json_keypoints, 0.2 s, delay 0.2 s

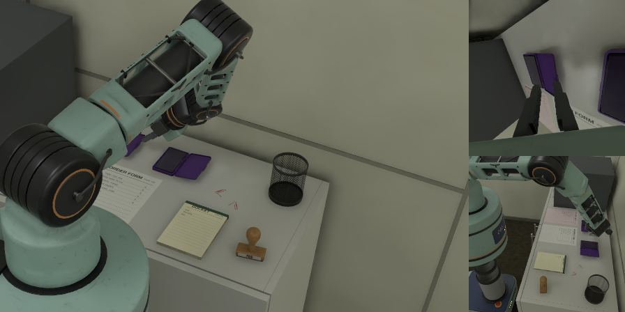R 626 162 43, 0 71 -71, 0 -71 -71, 18. Camera -724 -554 1191, 75 26 -62, 39 -92 9
{"arm": {"points": [626.1, 77.1, 128.2, 625.7, 175.3, 56.6, 625.6, 148.2, 29.6]}}

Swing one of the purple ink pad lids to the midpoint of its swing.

{"arm": {"points": [625.7, 78.6, 124.9, 625.6, 176.8, 53.3, 625.6, 149.6, 26.3]}}
